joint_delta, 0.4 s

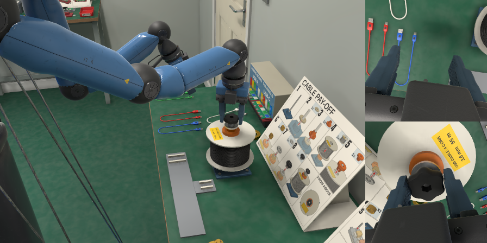R joints -31 45 49 0 -94 145, 595 95 997, 0 0 -100, -91 41 0, 47. L joints 16 0 118 7 -95 -14, 495 308 1019, 42 0 -91, 0 -100 0, 70. Torso joints 802. Base. Camera 325 -858 1630, 10 83 -54, 99 -14 -4

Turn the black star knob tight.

R500501500500499500515 L500500499500500500500 B500500500
